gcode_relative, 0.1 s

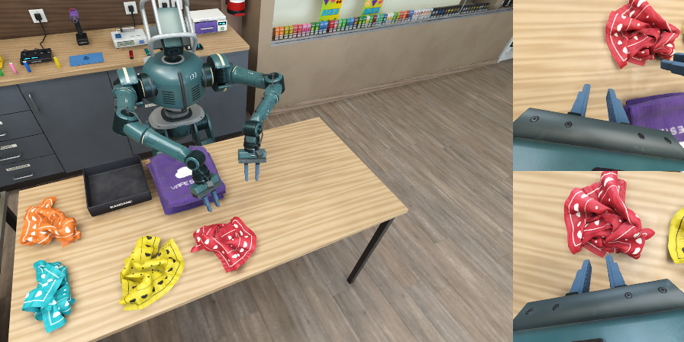R 659 -46 111, 41 14 -90, 34 -94 1, 28. L 612 142 154, 39 -14 -91, -33 -94 1, 31. Base. Camera 1395 -265 1102, -61 33 -72, 42 90 6

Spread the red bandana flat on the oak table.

T1 G91 G1 X0.1 Y1.8 Z-1.3 A0.0 B0.0 C-1.5 S27.6
